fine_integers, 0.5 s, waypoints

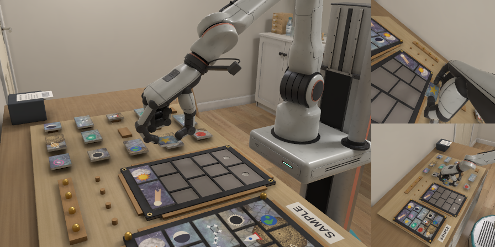R 611 114 69, 3 -3 -100, 100 -4 4, 24, tips 23 35 155, 24 99 156, 9 63 93, -14 59 83, -31 58 75. Base. Camera 910 821 442, -41 -82 -39, -89 45 0
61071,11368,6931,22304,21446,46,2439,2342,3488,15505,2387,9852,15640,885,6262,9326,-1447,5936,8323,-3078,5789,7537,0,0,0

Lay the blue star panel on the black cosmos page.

63896,24228,6181,22067,21334,290,898,2347,3883,15386,2446,9458,15492,883,6244,9353,-1467,5963,8296,-2991,5745,7517,-9,-16,0
